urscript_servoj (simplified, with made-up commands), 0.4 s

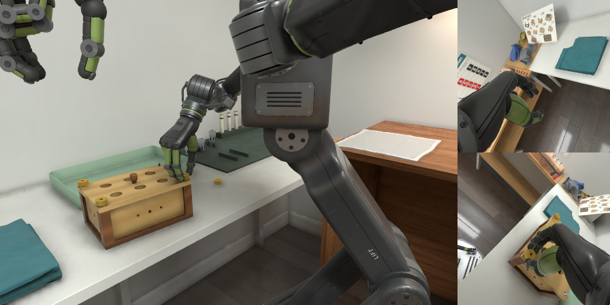R joints 50 29 -80 134 38 -73 31, 268 31 885, 0 0 -100, 40 92 0, 18, tips 16 30 124, 24 64 126, 6 62 126, -10 43 56, -22 42 51. L joints 73 138 -45 128 110 -72 19, 207 482 1176, 1 0 -100, -94 -33 -1, 34, tips 15 -22 124, 23 -71 125, 7 -71 125, -10 -41 66, -21 -39 60. Torso joints 436. Base. Camera -26 768 1192, 22 -92 -31, -97 -22 -3
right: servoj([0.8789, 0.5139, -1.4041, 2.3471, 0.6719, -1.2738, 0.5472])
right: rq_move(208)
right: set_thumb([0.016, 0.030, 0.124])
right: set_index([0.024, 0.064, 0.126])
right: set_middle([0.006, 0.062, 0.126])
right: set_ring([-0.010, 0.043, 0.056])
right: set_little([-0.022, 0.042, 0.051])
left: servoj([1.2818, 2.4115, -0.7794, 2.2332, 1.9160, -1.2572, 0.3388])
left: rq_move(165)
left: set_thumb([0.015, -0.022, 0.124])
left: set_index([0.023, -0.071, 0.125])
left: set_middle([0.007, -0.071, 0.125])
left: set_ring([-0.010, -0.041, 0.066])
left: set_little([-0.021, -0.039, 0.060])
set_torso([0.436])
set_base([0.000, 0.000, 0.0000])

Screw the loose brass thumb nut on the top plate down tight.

right: servoj([1.0297, 0.5324, -1.4407, 2.1936, 1.1578, -1.0692, -0.0896])
right: rq_move(172)
right: set_thumb([0.015, 0.023, 0.125])
right: set_index([0.024, 0.071, 0.126])
right: set_middle([0.006, 0.072, 0.126])
right: set_ring([-0.010, 0.042, 0.058])
right: set_little([-0.021, 0.041, 0.052])
left: servoj([1.2811, 2.4108, -0.7778, 2.2316, 1.9168, -1.2582, 0.3385])
left: set_ring([-0.010, -0.041, 0.065])
set_base([0.000, 0.000, -0.0003])
